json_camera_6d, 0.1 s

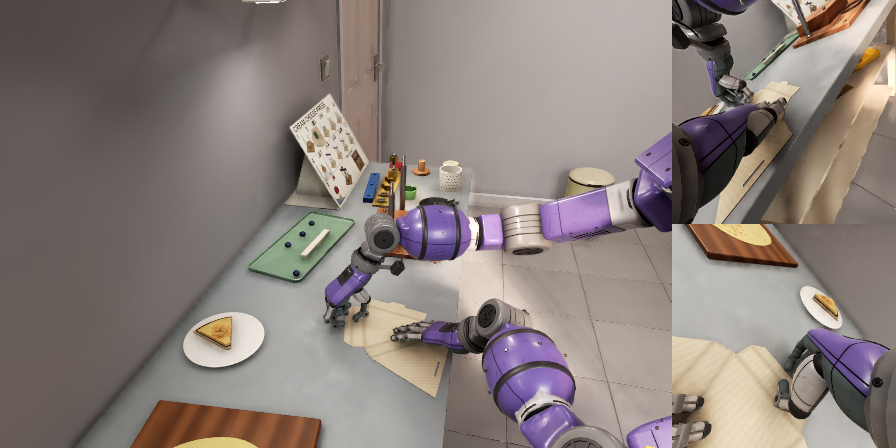R 31 219 1068, 16 85 51, -95 28 -16, 7, tips 18 33 106, 17 65 109, 6 44 74, -10 40 66. L 212 285 986, -3 85 53, 69 40 -60, 31, tips 56 -104 74, 27 -144 96, 4 -156 98, -18 -145 97. Base. Camera 703, -3 -88 -48
{"right": {"position": [0.031, 0.219, 1.068], "rotation": [0.275, 0.454, -0.847, -0.947, 0.279, -0.157], "gripper": 0.007, "thumb": [0.018, 0.033, 0.106], "index": [0.017, 0.065, 0.109], "middle": [0.006, 0.044, 0.074], "ring": [-0.010, 0.040, 0.066]}, "left": {"position": [0.212, 0.285, 0.986], "rotation": [0.720, -0.349, 0.599, 0.693, 0.398, -0.601], "gripper": 0.031, "thumb": [0.056, -0.104, 0.074], "index": [0.027, -0.144, 0.096], "middle": [0.004, -0.156, 0.098], "ring": [-0.018, -0.145, 0.097]}, "base": [0.000, 0.000, 0.000]}

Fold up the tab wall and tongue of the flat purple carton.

{"right": {"position": [0.034, 0.214, 1.066], "rotation": [0.275, 0.449, -0.850, -0.951, 0.258, -0.170], "gripper": 0.004, "thumb": [0.017, 0.033, 0.106], "index": [0.018, 0.059, 0.108], "middle": [0.007, 0.044, 0.074], "ring": [-0.010, 0.040, 0.066]}, "left": {"position": [0.215, 0.297, 0.987], "rotation": [0.718, -0.351, 0.601, 0.696, 0.338, -0.634], "gripper": 0.016, "thumb": [0.056, -0.104, 0.074], "index": [0.026, -0.140, 0.099], "middle": [0.005, -0.140, 0.114], "ring": [-0.017, -0.141, 0.102]}, "base": [0.000, 0.000, 0.000]}
